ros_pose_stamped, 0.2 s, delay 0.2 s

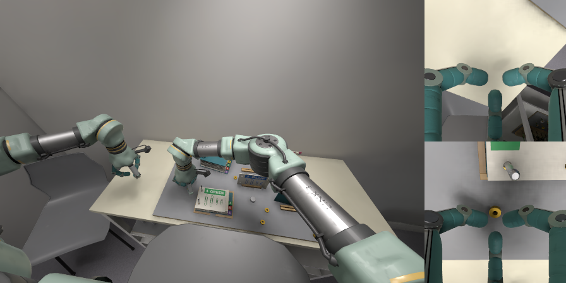R 438 173 40, 0 0 -100, -86 50 0, 21, tips 0 -18 133, 16 9 132, -16 10 132. L 417 400 120, 0 0 -100, -50 -86 0, 21, tips 0 18 132, 16 -9 133, -16 -10 132. Base. Camera 109 16 628, 74 11 -67, 15 -99 0
right_pose: {position: {x: 0.4383, y: 0.1732, z: 0.0402}, orientation: {x: -0.499, y: 0.867, z: 0.002, w: 0.000}}
right_gripper: {position: 0.0212}
right_thumb: {thumb_x: 0.0000, thumb_y: -0.0183, thumb_z: 0.1325}
right_index: {index_x: 0.0159, index_y: 0.0091, index_z: 0.1322}
right_middle: {middle_x: -0.0164, middle_y: 0.0098, middle_z: 0.1323}
left_pose: {position: {x: 0.4174, y: 0.4003, z: 0.1199}, orientation: {x: 0.966, y: -0.260, z: 0.000, w: 0.001}}
left_gripper: {position: 0.0210}
left_thumb: {thumb_x: 0.0000, thumb_y: 0.0184, thumb_z: 0.1324}
left_index: {index_x: 0.0159, index_y: -0.0091, index_z: 0.1329}
left_middle: {middle_x: -0.0162, middle_y: -0.0096, middle_z: 0.1325}
base: {forward: 0.0000, left: 0.0000, turn_left: 0.000}

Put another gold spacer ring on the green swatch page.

right_pose: {position: {x: 0.4389, y: 0.1731, z: 0.0199}, orientation: {x: -0.499, y: 0.867, z: 0.002, w: 0.000}}
right_gripper: {position: 0.0214}
right_index: {index_x: 0.0158, index_y: 0.0090, index_z: 0.1323}
right_middle: {middle_x: -0.0164, middle_y: 0.0097, middle_z: 0.1323}
left_pose: {position: {x: 0.4224, y: 0.3957, z: 0.1173}, orientation: {x: 0.967, y: -0.255, z: 0.000, w: 0.001}}
left_gripper: {position: 0.0208}
left_thumb: {thumb_x: 0.0000, thumb_y: 0.0184, thumb_z: 0.1323}
left_index: {index_x: 0.0154, index_y: -0.0088, index_z: 0.1328}
left_middle: {middle_x: -0.0163, middle_y: -0.0095, middle_z: 0.1324}
base: {forward: 0.0001, left: 0.0000, turn_left: 0.000}
